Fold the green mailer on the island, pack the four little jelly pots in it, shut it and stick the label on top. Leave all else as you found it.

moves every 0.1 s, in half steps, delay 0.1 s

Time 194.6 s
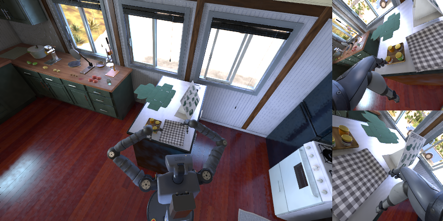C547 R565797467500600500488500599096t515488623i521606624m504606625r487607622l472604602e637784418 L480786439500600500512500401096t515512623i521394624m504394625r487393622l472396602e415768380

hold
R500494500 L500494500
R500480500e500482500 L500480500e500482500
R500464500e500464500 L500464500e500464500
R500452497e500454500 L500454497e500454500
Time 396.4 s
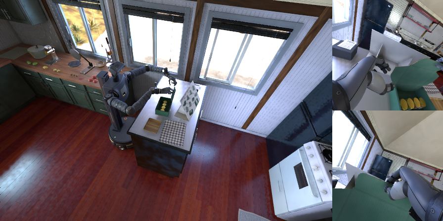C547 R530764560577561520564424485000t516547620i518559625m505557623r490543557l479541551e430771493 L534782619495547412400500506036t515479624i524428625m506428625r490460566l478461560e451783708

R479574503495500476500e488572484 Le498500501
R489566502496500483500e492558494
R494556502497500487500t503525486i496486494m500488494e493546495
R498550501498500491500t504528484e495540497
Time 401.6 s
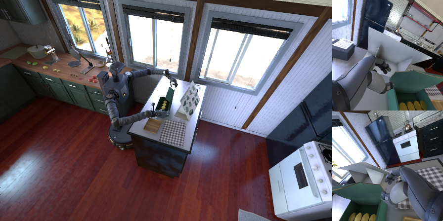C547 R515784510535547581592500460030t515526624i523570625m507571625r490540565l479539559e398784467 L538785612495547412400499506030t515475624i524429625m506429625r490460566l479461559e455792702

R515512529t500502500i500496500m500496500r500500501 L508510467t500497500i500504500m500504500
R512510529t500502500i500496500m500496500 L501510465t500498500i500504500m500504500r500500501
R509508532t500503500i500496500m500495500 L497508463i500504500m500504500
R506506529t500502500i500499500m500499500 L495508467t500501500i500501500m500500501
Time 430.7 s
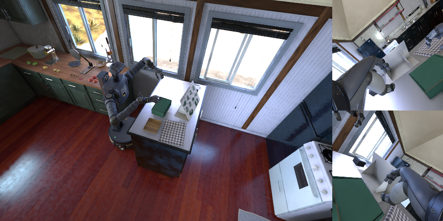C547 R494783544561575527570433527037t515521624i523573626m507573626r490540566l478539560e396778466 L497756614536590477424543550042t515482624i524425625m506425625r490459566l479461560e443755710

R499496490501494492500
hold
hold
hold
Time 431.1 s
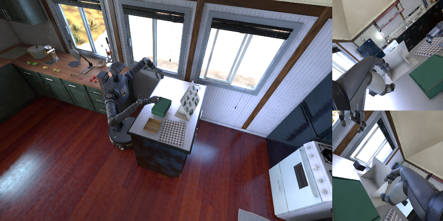C547 R494781542564571530564429530037t515521624i523573626m507573626r490540566l478539560e391779464 L497756614535591477424543550042t515482624i524425625m506425625r490459566l479461560e443755709

R500500500
hold
B500500497
B500500492
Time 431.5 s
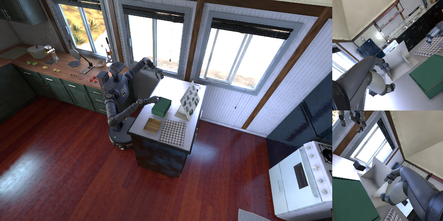C547 R494781542564571530564429530037t515521624i523573626m507573626r490540566l478539560e391779464 L497756614535591477424543550042t515482624i524425625m506425625r490459566l479461560e443755709

B500500487
B501500482
B501500477
B501500473
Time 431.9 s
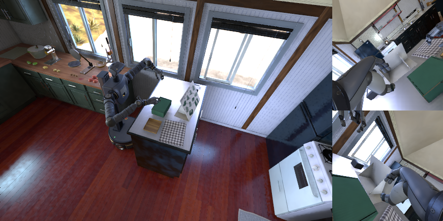C547 R491781536565571527565429527037t515521624i523573626m507573626r490540566l478539560e387779463 L497756608534590475427543553042t515482624i524425625m506425625r490459566l479461560e447755706

R499500498 B501500469
L499500498 B501500464
B502500460
B502500456
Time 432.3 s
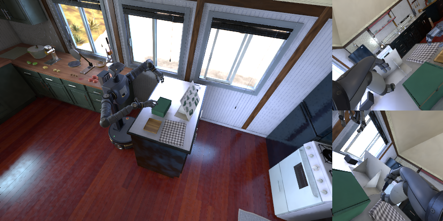C547 R484781523568571520568429521037t515521624i523573626m507573626r490540566l478539560e374779461 L498756594532590472432543560042t515482624i524425625m506425625r490459566l479461560e457755698

B502500452
B502500448
R499498498 B502500444
L499498498 B502500440
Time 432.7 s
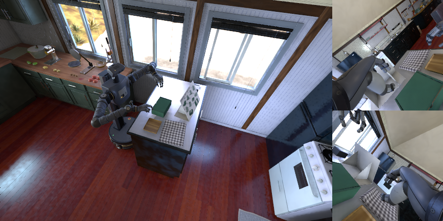C547 R472781505570571510570429510037t515521624i523573626m507573626r490540566l478539560e354779460 L496756573527591467442543570042t515482624i524425625m506425625r490459566l479461560e471755682

R499500498 B502500437
B502500434
B503500431
B503500428
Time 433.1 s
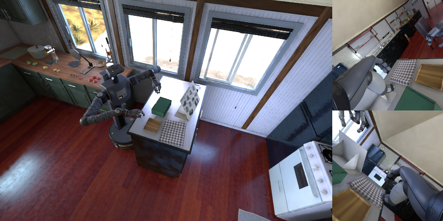C547 R452781485571571496571429497037t515521624i523573626m507573626r490540566l478539560e328779464 L489756546520591463457542580042t515482624i524425625m506425625r490459566l479461560e485755659

B503500426
L499500498 B503500423
L497500500500502500500 B503500421
B503500419
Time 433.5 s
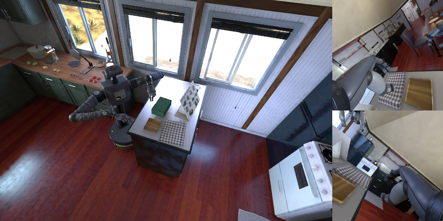C547 R424781466568571480568429480037t515521624i523573626m507573626r490540566l478539560e300779474 L474756518511591459476542587042t515482624i524425625m506425625r490459566l479461560e496755629

B503500418
R498500501 B503500416
B503500415
B503500414
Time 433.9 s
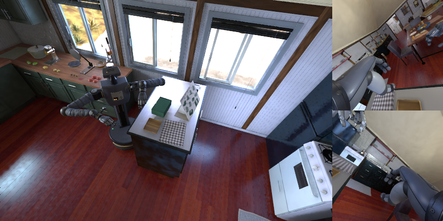C547 R390782454561571464561429464037t515521624i523573626m507573626r490540566l478539560e271779493 L451756491500591458499542591042t515482624i524425625m506425625r490459566l479461560e500755594

B503500413
B503500413
B504500413
B504500413
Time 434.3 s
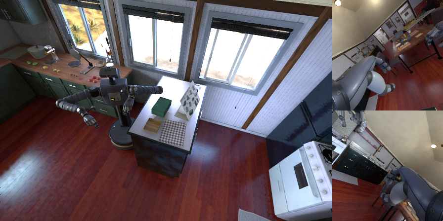C547 R352782451549571449549429449037t515521624i523573626m507573626r490540566l478539560e247779519 L420756471489591459523542588042t515482624i524425625m506425625r490459566l479461560e495755558

B503500414
B503500415
B503500416
B503500416
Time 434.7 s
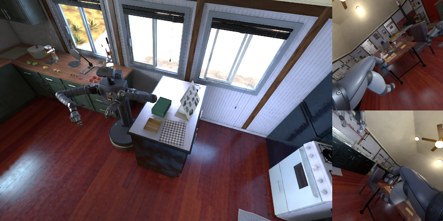C547 R314782458535571438535429438037t515521624i523573626m507573626r490540566l478539560e231779551 L386756460479591463545542579042t515482624i524425625m506425625r490459566l479461560e480755524

B503500418
B503500421
B503500423
B503500425
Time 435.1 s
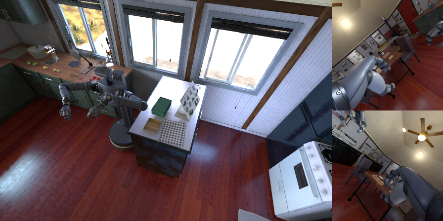C547 R282782473519571432519429432037t515521624i523573626m507573626r490540566l478539560e224779584 L352756457471591470563542565042t515482624i524425625m506425625r490459566l479461560e459755496

B503500427
B503500430
B503500433
B503500437
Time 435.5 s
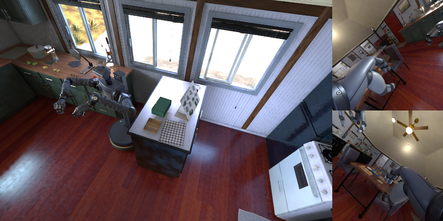C547 R257782493503571429503429429037t515521624i523573626m507573626r490540566l478539560e225779614 L322756462465591477575542550042t515482624i524425625m506425625r490459566l479461560e434755476

B502500441
B502500444
L503498500 B502500448
R502498499 B502500451
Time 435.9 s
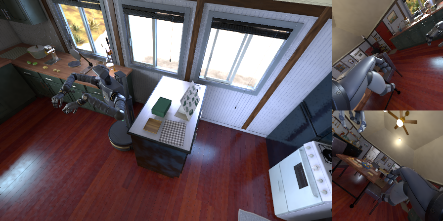C547 R240781513490571430491429430037t515521624i523573626m507573626r490540566l478539560e230779638 L298756471461591483583542536042t515482624i524425625m506425625r490459566l479461560e411755465

L502500499 B502500456
B502500460
B502500464
B501500468
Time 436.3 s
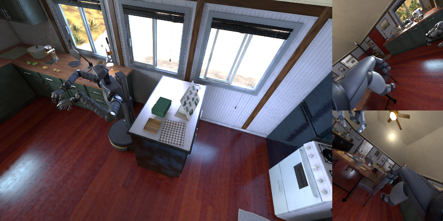C547 R230781529481571432481429432037t515521624i523573626m507573626r490540566l478539560e237779655 L283756480459591489587542525042t515482624i524425625m506425625r490459566l479461560e392755459

B501500473
R502500499 L502500499 B501500478
L502500499500498500500 B501500483
L503500497 B500500487
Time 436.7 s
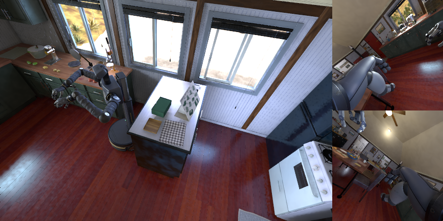C547 R226781539476571433476429433037t515521624i523573626m507573626r490540566l478539560e243779666 L274756486458591492589542518042t515482624i524425625m506425625r490459566l479461560e380755456

B500500492
hold
R502500499 B502500502
B506500507
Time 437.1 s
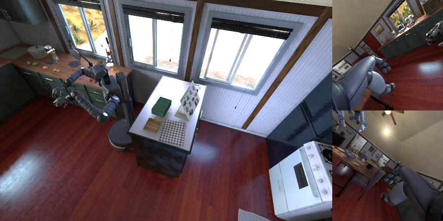C547 R225781542475571434475429434037t515521624i523573626m507573626r490540566l478539560e245779669 L272756488458591492589542517042t515482624i524425625m506425625r490459566l479461560e377755456

B511500513
B515500518
B519500523
B523501528
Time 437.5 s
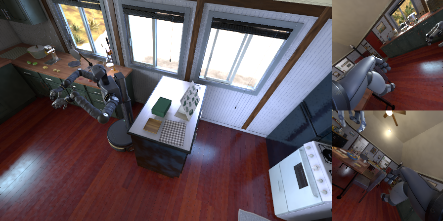C547 R222781533478571433478429433037t515521624i523573626m507573626r490540566l478539560e238779662 L272756481459591490588542520042t515482624i524425625m506425625r490459566l479461560e378755454

R500500497 B527501534
B531501537
L499502496 B535501541
B539502547
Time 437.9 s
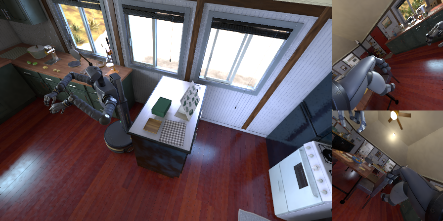C547 R219781511485571431485429431037t515521624i523573626m507573626r490540566l478539560e222779643 L274756466460591486585542530042t515482624i524425625m506425625r490459566l479461560e382755450

L500500497 B542502553
B545502556
B549503560
R502500499 B552503564
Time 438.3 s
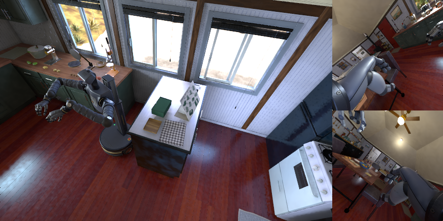C547 R219781478496571429497429429037t515521624i523573626m507573626r490540566l478539560e201779610 L280756442463591480579542543042t515482624i524425625m506425625r490459566l479461560e389755445

B555504567
L502502499 B557504570
R503500497500498500500 B559504573
B561505574
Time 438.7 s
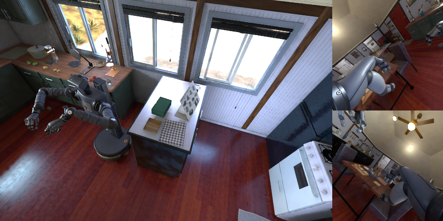C547 R226782436512571430512429430037t515521624i523573626m507573626r490540566l478539560e181779562 L294756414468591472568542559042t515482624i524425625m506425625r490459566l479461560e400755440

B564505578
L503500497 B565505579
B566505580
B567506582
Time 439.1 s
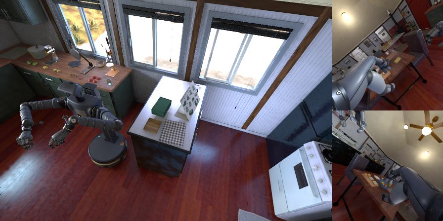C547 R245782390529571435529429435037t515521624i523573626m507573626r490540566l478539560e171779503 L316756385476591465552542574042t515482624i524425625m506425625r490459566l479461560e412755436

B568506583
B569506583
B569506583
B569506583
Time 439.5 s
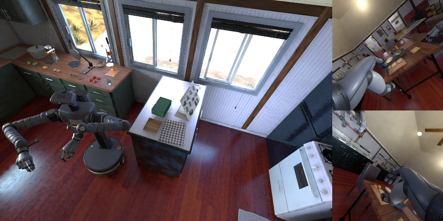C547 R277782349544571445544429445037t515521624i523573626m507573626r490540566l478539560e176779439 L347756362485591460531542585042t515482624i524425625m506425625r490459566l479461560e427755436

B568506583
B567506582
B566506581
B565506578
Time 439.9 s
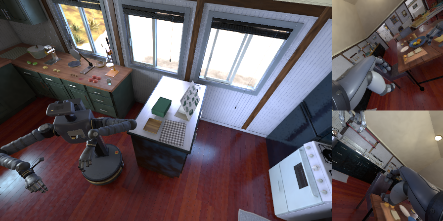C547 R319782317557571458557429458037t515521624i523573626m507573626r490540566l478539560e198779377 L383756348496591458508542590042t515482624i524425625m506425625r490459566l479461560e441755440

B564505576
B563505573
B561505571
B558504568
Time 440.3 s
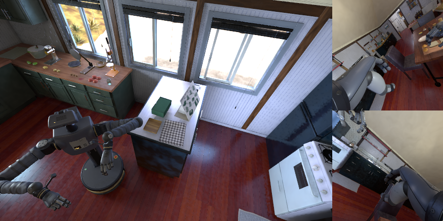C547 R364782297566571474565429473037t515521624i523573626m507573626r490540566l478539560e233779326 L419756343506591458486542590042t515482624i524425625m506425625r490459566l479461560e453755447

R500498503 B555504564
B552504561
B550503558
B547503552
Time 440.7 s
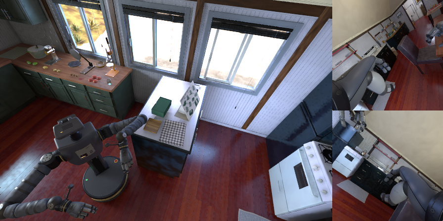C547 R406782290570571488570429488037t515521624i523573626m507573626r490540566l478539560e273779290 L450756347515591460467542585042t515482624i524425625m506425625r490459566l479461560e461755455

B544503549
B540502545
L497498503 B536502539
L496498501 B532501535
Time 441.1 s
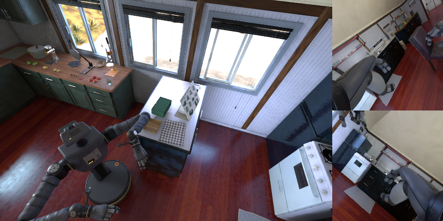C547 R440782291571571499571429499037t515521624i523573626m507573626r490540566l478539560e309779268 L474756354521591463454542578042t515482624i524425625m506425625r490459566l479461560e467755463

R497498500 B529501530
B525501525
R497500500500502500500 L499500498 B521501521
B517500516
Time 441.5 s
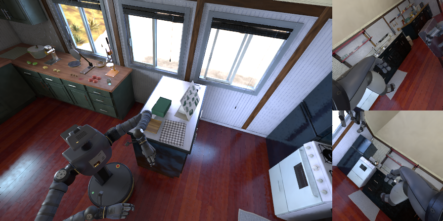C547 R461782294570571507570429507037t515521624i523573626m507573626r490540566l478539560e335779257 L488756360525591466446542573042t515482624i524425625m506425625r490459566l479461560e470755468

R494498500 B512500512
R496498498 B508500508
B503500505
hold
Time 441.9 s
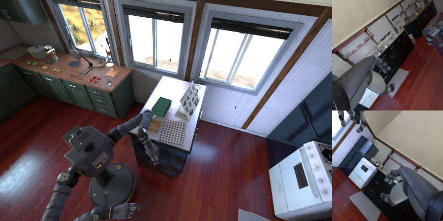C547 R467782294570571508570429508037t515521624i523573626m507573626r490540566l478539560e345779253 L493756361526591467444542571042t515482624i524425625m506425625r490459566l479461560e472755469

hold
hold
hold
L502500499
